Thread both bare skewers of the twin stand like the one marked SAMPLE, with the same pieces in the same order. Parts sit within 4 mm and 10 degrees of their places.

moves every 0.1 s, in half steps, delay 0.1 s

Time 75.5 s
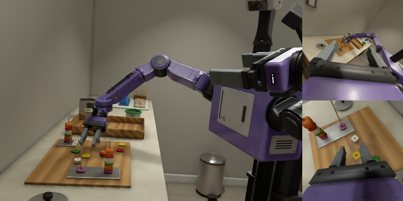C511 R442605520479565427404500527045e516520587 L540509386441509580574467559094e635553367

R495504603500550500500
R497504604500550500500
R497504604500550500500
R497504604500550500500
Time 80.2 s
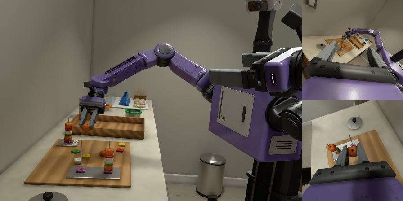C511 R445579489501565424400500499028e513510566 L539509386441510580574467559094e635553366

R505504425497478501500
R502504460
hold
hold
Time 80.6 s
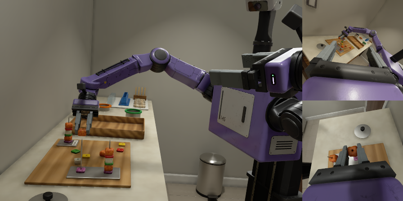C511 R445580479508564424401500489028e510514558 L539509386441509580574467559094e635553366

hold
hold
hold
R499504502
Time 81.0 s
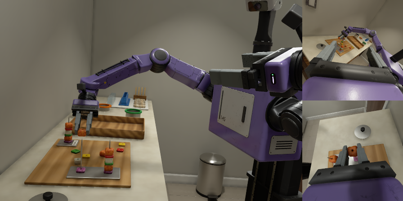C511 R445580479508564424401500489028e510514558 L539509386441509580574467559094e635553366

R499506502
R499514502
R500520500
R500528500
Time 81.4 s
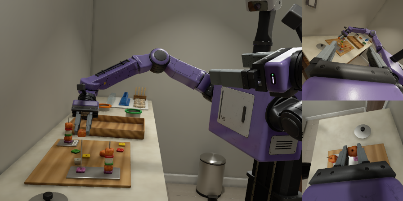C511 R445581479508564424401500489028e509515558 L540509386441509580574467559094e635553366

R500532500
R500546500
R502560501
R500578500
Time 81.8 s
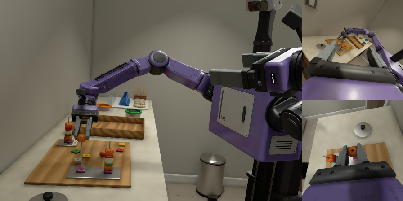C511 R445587479508564424401500489028e508519558 L540509386441509580574467559094e635553366

R499582502
R499586502
R502582501
R500576500
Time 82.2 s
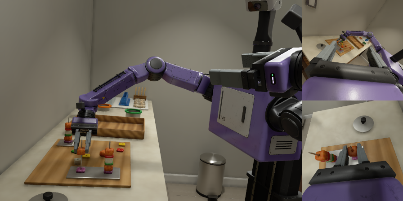C511 R445601479508564424401500489028e506527556 L539509386441509580574467559094e635553366

R500564500502500501500
R500544500
R500524500500500500515
R500508500500500500500
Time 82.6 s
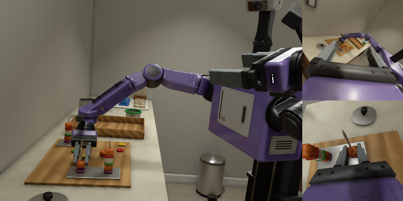C511 R445612479508565424401500489028e504533555 L539509386441509580574467559094e635553366

hold
hold
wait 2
R497482525
R493468551
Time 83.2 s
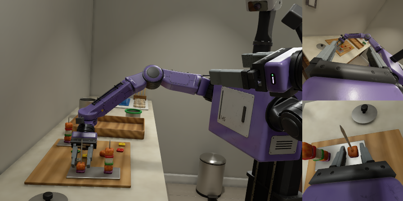C511 R445612479508564424401500489043e505533555 L539509386441509580574467559094e635553366

R481458585500512500500
R471464604500524500500
R459478613500536500500
R453494613498542499500
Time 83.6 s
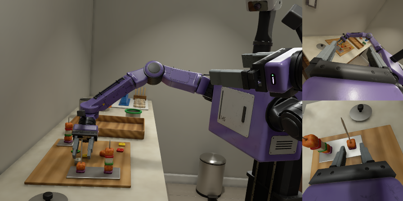C511 R442606493502564424400500497043e507526566 L540509386441509580574467559094e635553366

R450502609498546499500
R449506607498548499500
R448506609500550500500
R449504605500548500500
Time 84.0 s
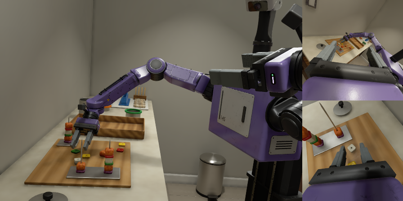C511 R432606514479564426404500527043e510525576 L539509386441509580574467559094e635553366

R457504591500542500500
R466504573500532500500
R479504543500520500500
hold
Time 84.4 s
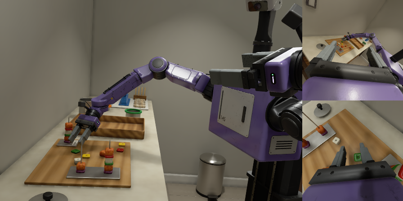C511 R427607526465564431411500546043e513524582 L540509386441509580574467559094e635553366

hold
hold
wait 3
R503498499
hold
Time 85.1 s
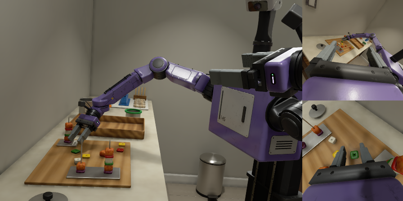C511 R426607528463564432412500548043e513524582 L539509386441509580574467559094e635553366

hold
hold
hold
R500522500
R500544500500500500496
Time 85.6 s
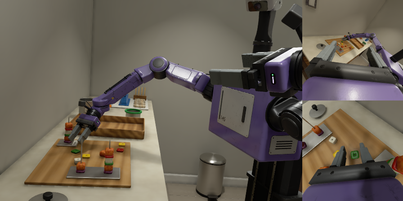C511 R426607527463564432412500548043e513524582 L540509386441509580574467559094e635553366

R500558500
R500554500500500500496
R499536502
R502518501500500500496
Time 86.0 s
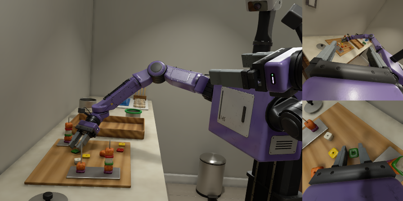C511 R426617527463564432412500548032e511530581 L539509386441510580574467559094e635553366

hold
R502502501500500500496
hold
R500502500500500500496
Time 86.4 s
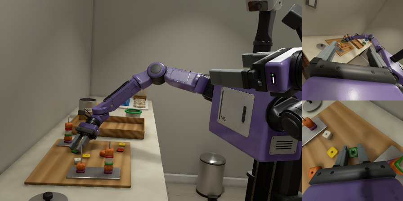C511 R426617527463563432412500548030e511531582 L540509386441509580574467559094e635553366

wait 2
R501476498500498500506
R502450494500496500500
R510418474500488500500
R522404448500478500500
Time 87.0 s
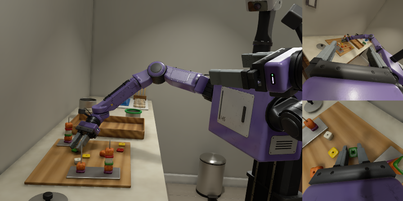C511 R426612527464563432412500547030e512526582 L539509386441510580574467559094e635553366

R532406422500468500500
R536416405500462500500
R540426395500460500500
R543428392498460499500
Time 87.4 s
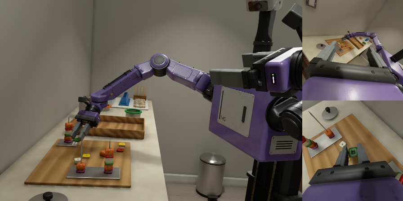C511 R432596512479564426404500527030e512518576 L540509386441509580574467559094e635553366

R543428392498460499500
R546428391500460500500
R544436390500460500500
R544448390500462500500
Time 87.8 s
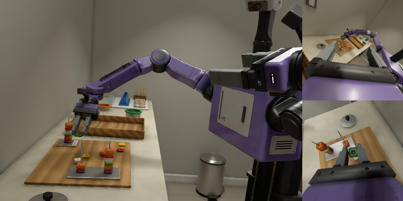C511 R439585496494563423400500507030e511514567 L540509386441509580574467559094e635553366

R538472405500470500500
R531490424498478499500
R519500456
hold
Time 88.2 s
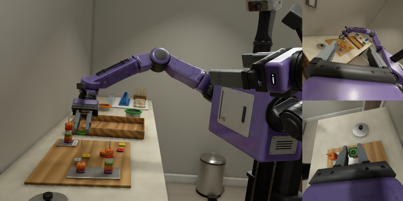C511 R445580481508564423400500490030e510514559 L539509386441509580574467559094e635553366

R501500496
R500500500500500500500
hold
hold
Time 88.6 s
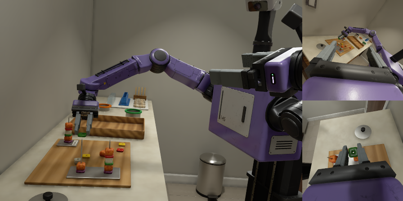C511 R445580479509563423401500489030e510515558 L539509386441509580574467559094e635553366

R500502500
R500504500
R500510500
R500518500
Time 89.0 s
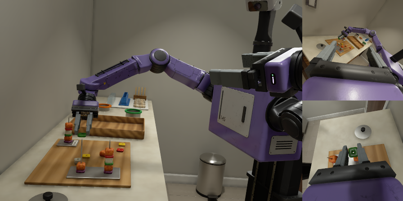C511 R445581479509563423401500489030e509515558 L540509386441509580574467559094e635553366

R500526500
R500530500
R500540500
R500558500
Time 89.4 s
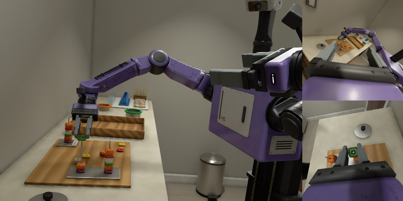C511 R445585479509563423401500489030e508517558 L539509386441509580574467559094e635553366

R500574500
R500584500
R500582500
R500572500
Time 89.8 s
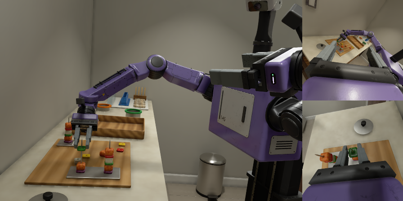C511 R445597479509563423401500489030e506525556 L539509386441509580574467559094e635553366

R499554502
R500532500
R500516500500500500515
hold
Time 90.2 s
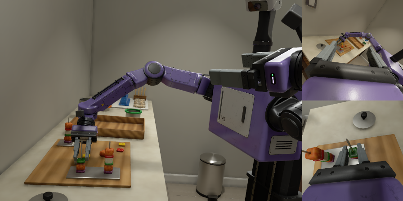C511 R445606479509563423401500489031e505530555 L539509386441509580574467559094e635553366

R502500501
hold
hold
hold
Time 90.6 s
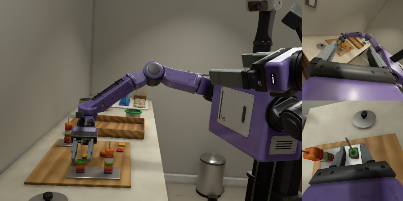C511 R445606479509563423401501489045e505530555 L539509386441509580574467559094e635553366

R496490526502502501500
R493484553502504501500
R488482566500518500500
R486488559500530500500
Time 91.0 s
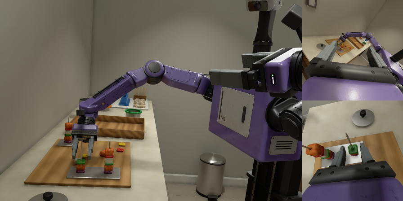C511 R444604485506564423400500492045e506527560 L539509386441509580574467559094e635553366

R484496541500542500500
R484500526500548500500
R485504518500550500500
R486506514500550500497
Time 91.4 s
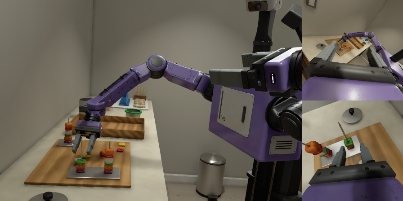C511 R441604491483563424402500522043e509521567 L540509386441509580574467559094e635553366

R485506516502550501500
R485506516502550501500
R485506518500552500500
R487504517500552500500
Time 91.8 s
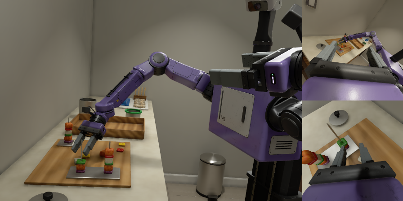C511 R439605494462564433413500549042e511518572 L540509386441509580574467559094e635553366

R487506518500552500500
R488506519500550500500
R488506521500550500500
R488504521500550500500
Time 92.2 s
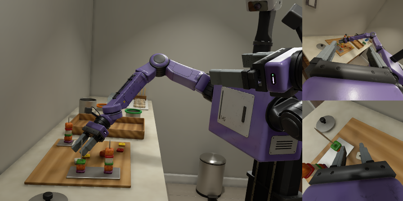C511 R437606496446564445428500570042e512522578 L540509386441509580574467559094e635553366

R488504521502550501500
R488506519502550501500
R489504517500542500500
R492504514500534500500
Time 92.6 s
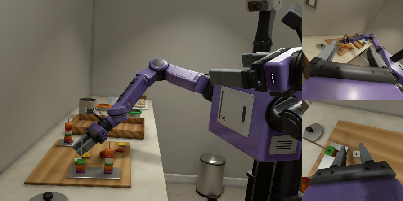C511 R435607500433564462451500587042e511527580 L540509386441509580574467559094e635553366

R495502509500520500500
hold
R499500502
hold
